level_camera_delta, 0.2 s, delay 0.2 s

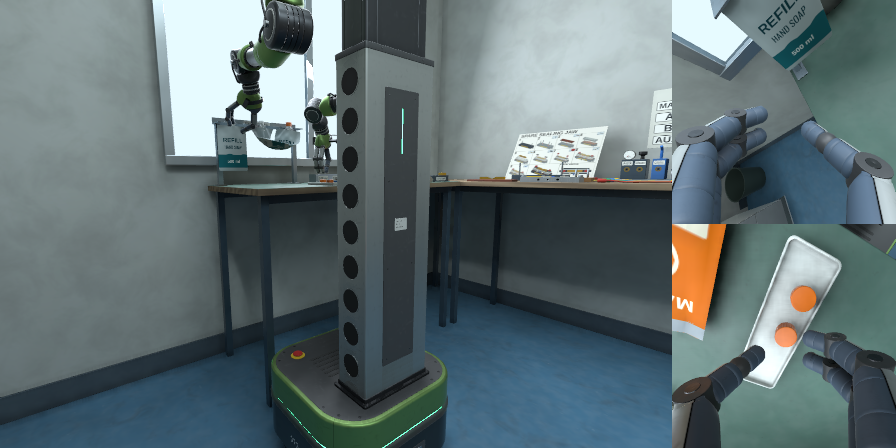R -52 -21 1413, 0 100 0, -39 0 -92, 35, tips 0 -27 145, 12 26 147, -12 25 146. L -363 -182 1284, -56 66 49, 80 59 11, 32, tips 0 25 146, 12 -24 147, -12 -24 147. Base. Camera 864, 0 15 99, 100 1 0

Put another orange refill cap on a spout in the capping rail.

R500503500500500500501t500500500i500500500m500500500 L500500500500500500499i500500499m500500500 B500500500
